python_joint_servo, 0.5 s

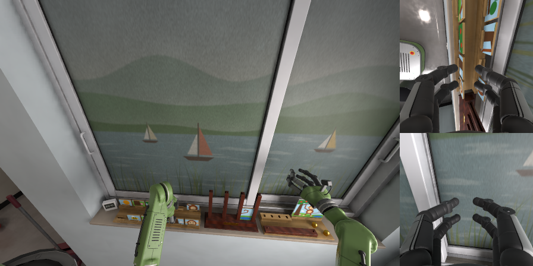R joints 23 -9 56 67 80 -55 48, 701 -275 1263, 94 33 0, 33 -94 0, 25, tips 19 -21 146, 18 20 146, -18 20 146, -18 -20 147. L joints 13 -22 58 82 136 126 -45, 499 288 1032, 29 6 -95, 93 19 30, 31, tips 18 23 147, 18 -24 146, -18 -23 147, -18 24 146. Torso joints 843. Base. Camera 121 25 1721, 86 25 -45, 28 -96 0
right.servo_j([0.396, -0.158, 0.972, 1.172, 1.404, -0.960, 0.836])
right.gripper.move(0.025)
right.move_thumb(0.019, -0.021, 0.146)
right.move_index(0.018, 0.020, 0.146)
right.move_middle(-0.018, 0.020, 0.146)
right.move_ring(-0.018, -0.020, 0.147)
left.servo_j([0.221, -0.386, 1.020, 1.432, 2.379, 2.194, -0.787])
left.gripper.move(0.031)
left.move_thumb(0.018, 0.023, 0.147)
left.move_index(0.018, -0.024, 0.146)
left.move_middle(-0.018, -0.023, 0.147)
left.move_ring(-0.018, 0.024, 0.146)
torso.move(0.843)
base.move(0.000, 0.000, 0.000)

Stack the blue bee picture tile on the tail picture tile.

right.servo_j([0.396, -0.159, 0.973, 1.173, 1.403, -0.959, 0.836])
right.move_ring(-0.018, -0.020, 0.146)
left.servo_j([0.521, -0.173, 1.056, 1.091, 2.327, 2.328, -1.158])
left.move_thumb(0.018, 0.024, 0.147)
left.move_middle(-0.018, -0.024, 0.146)
